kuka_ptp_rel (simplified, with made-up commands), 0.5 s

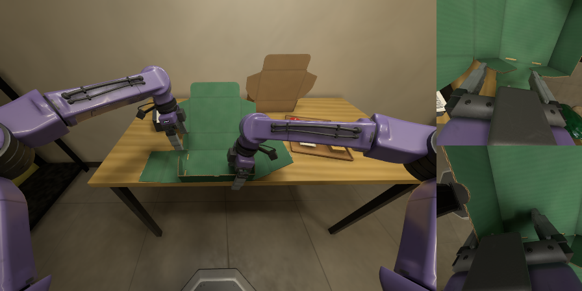R joints 124 36 64 109 -36 -80 -7, 444 -64 18, -2 20 -98, 100 4 -1, 93. L joints 127 28 59 77 -17 -99 -21, 558 133 94, -4 -18 -98, -100 0 4, 94. Torso joints 494. Base. Head -1 43. Camera 130 -2 456, 73 -1 -68, -2 -100 0

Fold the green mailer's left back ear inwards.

R: GRIP(93.7)
L: PTP_REL {A1 2.83, A2 3.17, A3 -1.28, A4 7.66, A5 2.87, A6 -0.77, A7 2.67}
L: GRIP(94.0)
